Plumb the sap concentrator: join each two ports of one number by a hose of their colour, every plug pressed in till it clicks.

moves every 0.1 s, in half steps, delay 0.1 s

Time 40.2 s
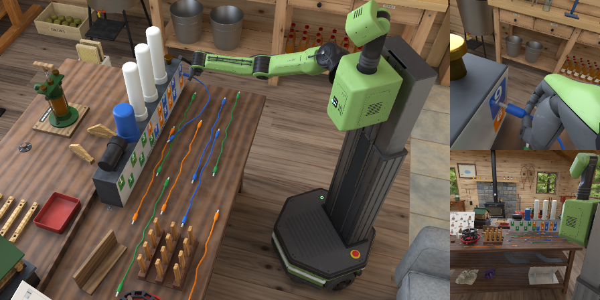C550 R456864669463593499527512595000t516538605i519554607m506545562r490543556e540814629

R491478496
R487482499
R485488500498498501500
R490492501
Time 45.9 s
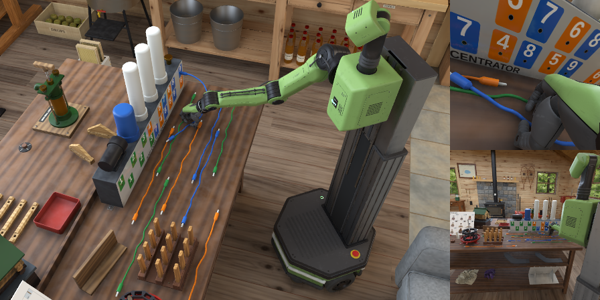C550 R457887613491599489422499563010t517529606i518564608m506544574r490540566e554836614

hold
hold
Ri501494499
Rt500501500
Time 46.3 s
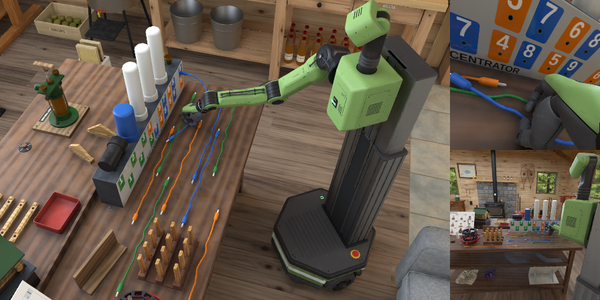C550 R456887613490599489422499563004t518534606i518562608m506544574r490540566e554836614

Rt500499500i501494499
Rt500496500i501495500
R501506498499500498500i501495500
Ri501494500
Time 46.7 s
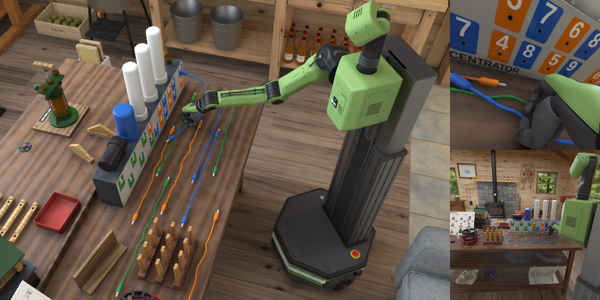C550 R456887614490599490422499563003t518533606i518559608m506544574r490540566e554836614

Rt500502499i500498498
Rt501507498i501495496m500500498r500500499
Rt500505500i500499499m500500501r500500501
Rt500504501i500500501m500500501
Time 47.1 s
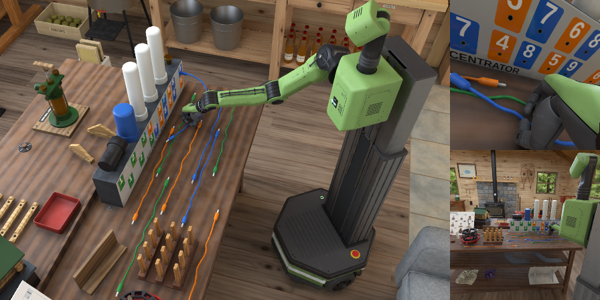C550 R456887614491599490422499563002t518533606i519556607m506544574r490540566e554836614

Rt499502501m500500501r500500501
Rt500503500
R502506499t500503500
Rt500504500
